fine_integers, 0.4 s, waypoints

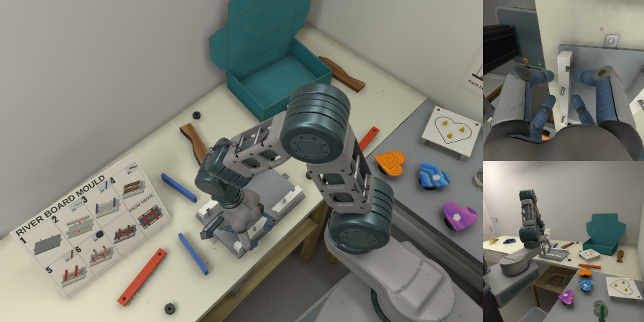R 417 131 52, -21 -22 -95, 79 -62 -3, 53, tips 0 -36 157, 36 0 157, 0 36 157, -36 0 157. Base. Camera 67 436 1049, 44 -34 -83, -62 -78 -1
41651,13129,5172,26951,13205,-4367,5295,0,-3643,15704,3554,0,15717,0,3552,15689,-3552,0,15676,0,0,0

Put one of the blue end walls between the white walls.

41922,13803,8503,26501,15057,-1691,3807,0,-2729,15761,2794,0,15754,0,2753,15756,-2747,0,15774,-1,0,2
